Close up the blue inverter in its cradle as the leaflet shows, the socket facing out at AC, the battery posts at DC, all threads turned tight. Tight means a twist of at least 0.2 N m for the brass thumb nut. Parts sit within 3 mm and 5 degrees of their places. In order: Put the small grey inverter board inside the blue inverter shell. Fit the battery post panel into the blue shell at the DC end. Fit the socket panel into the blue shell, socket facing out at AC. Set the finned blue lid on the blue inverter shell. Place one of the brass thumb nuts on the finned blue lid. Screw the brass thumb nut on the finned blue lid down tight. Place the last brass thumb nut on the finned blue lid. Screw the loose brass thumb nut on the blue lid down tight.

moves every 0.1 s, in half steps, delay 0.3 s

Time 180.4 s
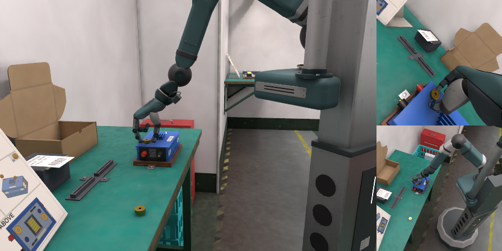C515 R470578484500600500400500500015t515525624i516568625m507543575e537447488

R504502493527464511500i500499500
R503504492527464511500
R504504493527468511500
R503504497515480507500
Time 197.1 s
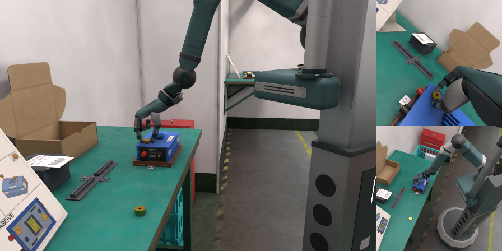C515 R470578483493600493401494509008t510531623i518562625m507545562e537447487

R503500506487516501500t513522492
R503500506489516503500
R503500506487514504500
R503500506487514504500t514522493
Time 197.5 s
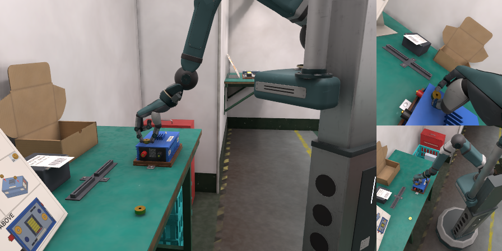C515 R470578483490598485402494521008t510531623i518562625m507545562e537447488

R503500506489514503500
R501500504491510503500
Rt515522492
hold
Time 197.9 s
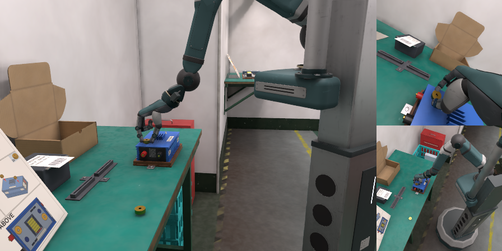C515 R470578483486597478405494531008t510531623i518563625m507545562e537448489

hold
Rt510513497i500487496
Rt501501500i500499500
Rt500498500i500502500
Rt500496500i500504500
Rt502493500i500505499m500499502
Rt504493501i498506500m500499507
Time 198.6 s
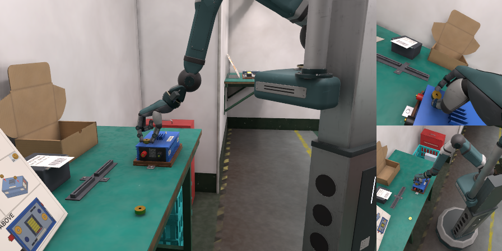C515 R470578483485596475407494535010t510530624i518564626m507545562e537448489

Rt505493501i498503500m500498507
Rt505495501i498501500m500499507
Rt504496501m499500505
Ri499499500m499500504
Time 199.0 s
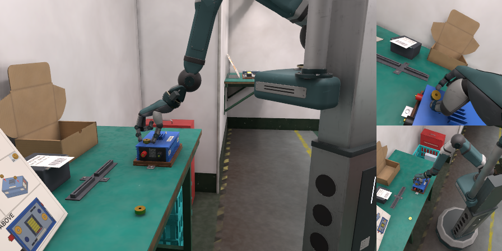C515 R470578483484596475407494536018t512524624i517571626m507544567e537448489

hold
Rt501500500
hold
R500500500508490500500t500501500
R499500496525472501500t499501500
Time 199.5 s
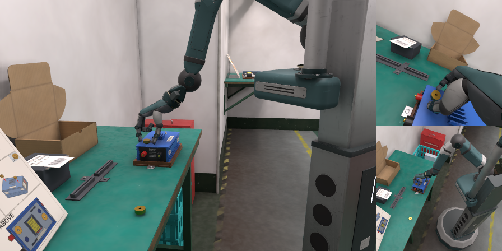C515 R470578483484596475407494536021t517521625i515570626m506543573e537448489

R497500494535458499500t498502500
R499502496541454500500t497502500
R499502496541452500500t495502500
R500502494542452501500
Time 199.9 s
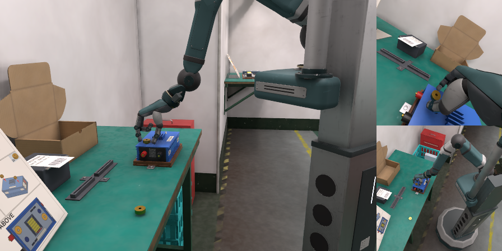C515 R470578483487598485403490521020t519521625i515570626m506543574e537448488

R502504493542452501500t495500500
R502504493542452501500t496499500
R500504494534460501500t497498500
R500502497517480500500t499497500
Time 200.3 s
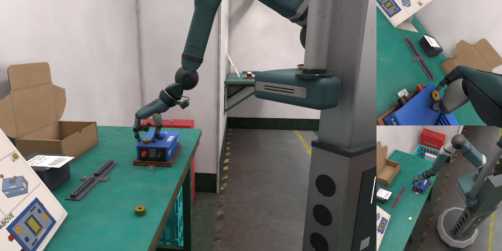C515 R470578483487599511402489483017t516525624i515570626m506543574e537447486

hold
hold
Rt502505500i500495500
R501500499499500501500i500494500
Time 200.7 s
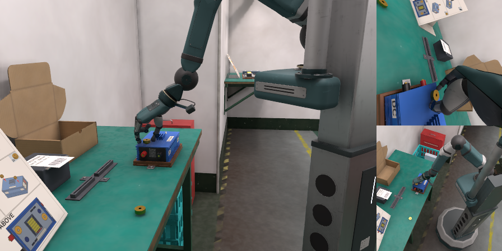C515 R470578483483595527409495460018t513523624i515570626m506543574e537447485

R503498497t502505500i500494500
R503498497499500501500t502505500i500494500
R501500499t501504500i500499499
Rt500503499i500495498
R500500500t501511497i502486496m500501498
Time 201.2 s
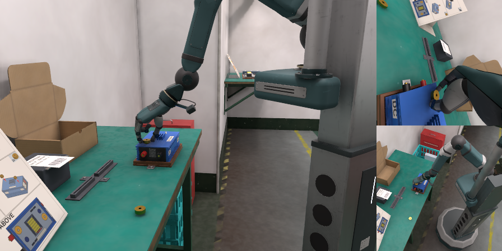C515 R470578482482595527408494460012t514527624i515566626m506543574e537447485

Rt502519494i503478493m500500497
R500500500500502500500t502522492i504476491m500500497
R500500503492510497500t502523492i504476491m500500497
R500498503483520494500m500500497
R497498503479524495500t502521493m500500497
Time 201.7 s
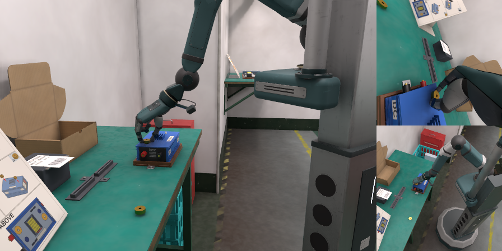C515 R470578482482595526408494460009t515529624i515563625m506543571e537447485

R498498504479526495500m500500497
R498498504479526495500
R500500506480524497500t505522492m500500497
R501498504483522500500
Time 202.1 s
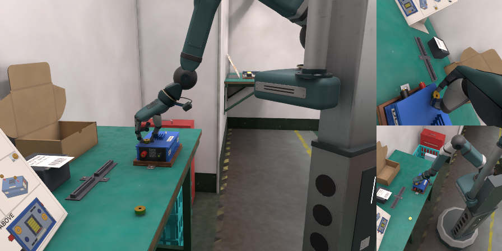C515 R470578482489598517403493475008t513530624i515562625m506544568e537447485

R501500504486520500500m500500497
R501500504487518498500
R501500504489516500500
R501500504489514500500t509522493m500501499
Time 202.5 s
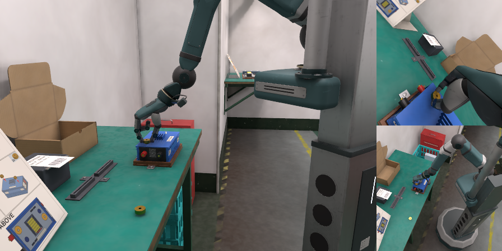C515 R470578482492600504400493493008t511530624i515562625m506544565e537447486

R503500506489516500500
R503500506487516501500
R503500506489516503500
R503500506489514503500
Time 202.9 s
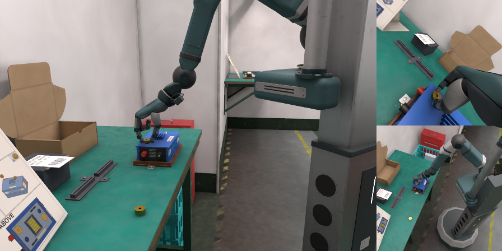C515 R470578483493600496400493505008t510530623i515562625m506544563e537447487

R503500506489514503500
R503500506487516501500t511522493i503478492
R503500506487516501500
R504500507489514503500t513522493
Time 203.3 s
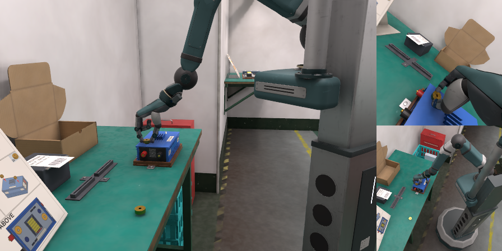C515 R470578483491599488402493517008t509530623i516562625m506545563e537447488

R504500507489514503500
R504502507487516504500
R504502507487514504500
R504502507491510503500
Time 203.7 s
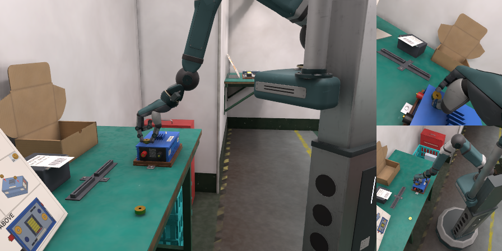C515 R470578483488597480404493528008t509530623i515563626m506545563e537447488

Rt514522492i504478491
hold
hold
R501500504t511518495i503482494
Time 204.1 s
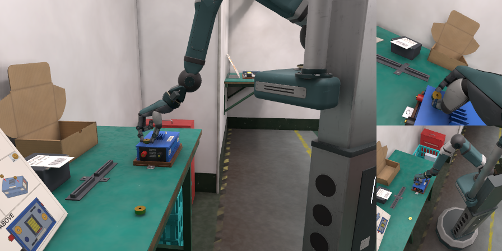C515 R470578483484595474407494536008t510530623i515563626m506545563e537448489

R501500504t504507499i501493498
Rt499499500i499501500
Rt500497500i499503500
R501500504500500500500t500495500i499504500
Rt502492500i499506499m500500502
Rt504492501m500498507
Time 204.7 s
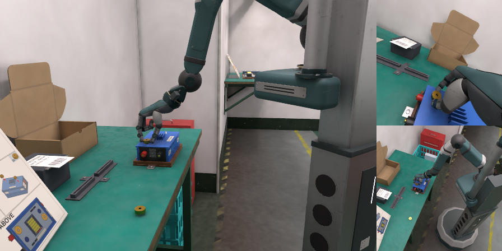C515 R470578483484595475407494536010t510530624i516565626m506545563e537448489

Rt505493501i500503500m500499509
Rt504495501i500500501m500499507
Rt503497500i500499500m500501505
Rt502499500m500500502
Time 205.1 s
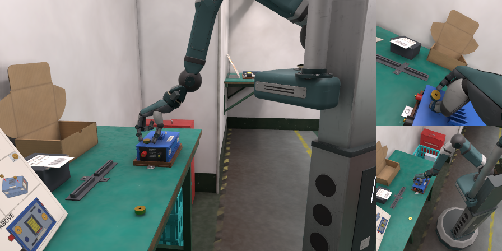C515 R470578483484595475407494536020t513522624i515571625m506543567e537448489

Rt501501500m500500502
Rt499503500m500500501
R500500500503498500500t498504500
R499500499516482499500
R497500494531464501500
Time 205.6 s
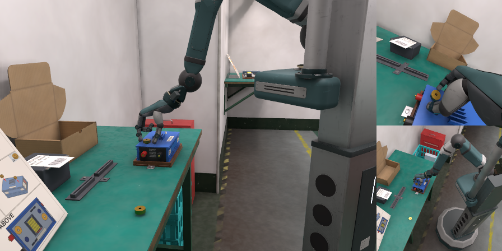C515 R470578483484595475407494536022t517520624i515571625m506543573e537448489

R499500493540456501500t498502500
R499500493541452500500
R499502493541452500500
R499502493542452501500t498500500
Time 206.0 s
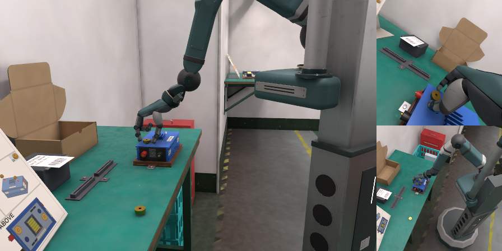C515 R470578483487598487402489518019t517523624i515571625m506543574e537448488

R502502493542452501500t497499500
R502504493540456501500t498498500
R502502496525472501500
Rt500498500
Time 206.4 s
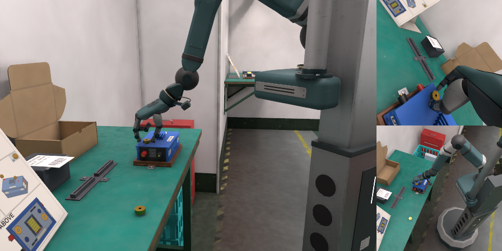C515 R470578483486598515403490478017t515525624i515571625m506543574e537447486

hold
R499500499500500500500t501500500
Rt501504500i500496500
R501500499
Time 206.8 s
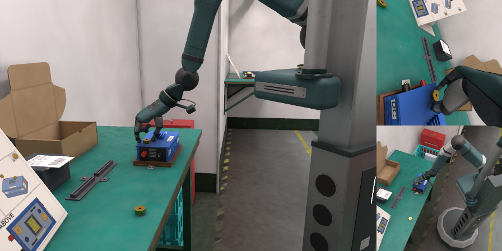C515 R470578483482595526408494461019t514523624i515571625m506543574e537447485

R503500497500498500500t501504500i500495500
Rt501504500i500495500
Rt501499500i500495500
R500500500500500500500i500495500
Rt501504499i501496499
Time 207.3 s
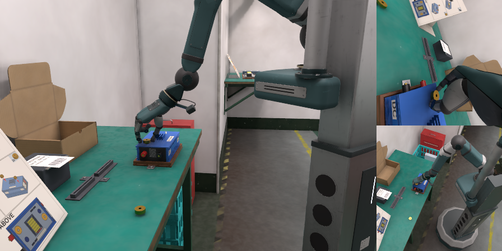C515 R470578482482595527409494460014t514526624i515567625m506543574e537447485

Rt502513497i502488496m500500498
R501500501499502499500t502521494i503481493m500500497
R500500503492510497500t501514497i502487496m500500497
R497498503483520494500t500509498i501491497m500500497
R498498504479526495500t501511497i502489496m500500497
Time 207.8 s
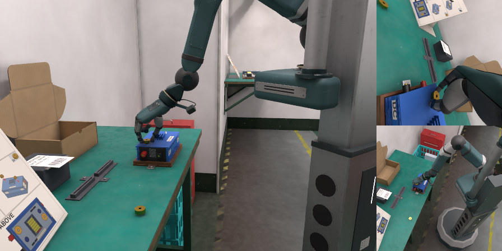C515 R470578482482595527409494460010t515528624i516563625m506543573e537447485

R497500506479526495500t502510498i501490497m500500497
R500498506480526497500m500500497
R500498506482524498500t503512497i501488496m500500497
R500500506483522497500t504515496i502485495m500500497
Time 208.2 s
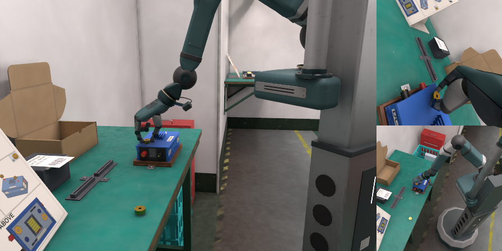C515 R470578482489598517403494475010t514529624i516562625m506543569e537447485

R500500506484520498500t504517495i502483494m500500497
R500500506486518500500t505519494i503481493
R503500506487516501500t505521493i503479492m500501498
R501500504489514500500
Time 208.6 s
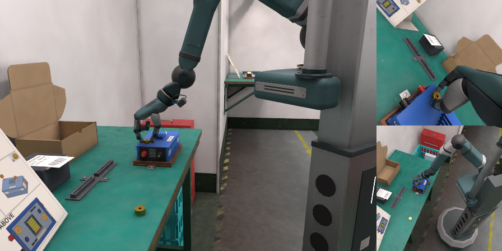C515 R470578482494600505400494492009t513529624i516562625m507544565e537447486

R501500504489514500500m500501499
R501500504489516503500t506520493
R501500504489516503500
R503500506489514503500
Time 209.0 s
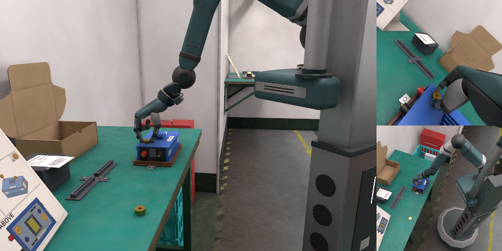C515 R469578483494600496400494505009t513530624i515562625m507544563e537447487

R503500506489514503500
R503500506487516501500t508520494i503480493
R503500506487516501500
R503500506489514503500
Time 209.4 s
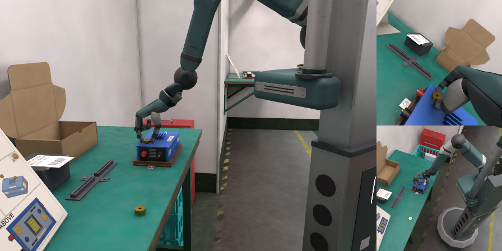C515 R470578483491599488402493516009t512530623i515562625m507545563e537447488

R503500506489514503500t510520493i504480492
R503500506487514504500
R503502506489514505500
R501500504491510503500
